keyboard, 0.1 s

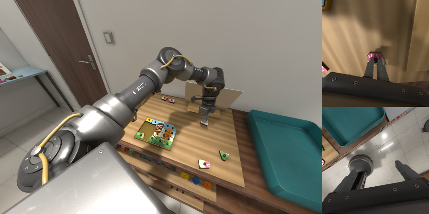R 565 246 -82, 0 100 0, 76 0 -65, 110. L 274 487 467, 9 99 -9, 70 0 71, 10. Base. Head 41 39. Camera 567, 0 64 77, 100 0 0

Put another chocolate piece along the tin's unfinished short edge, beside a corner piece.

L> a9 s1 e4 x3
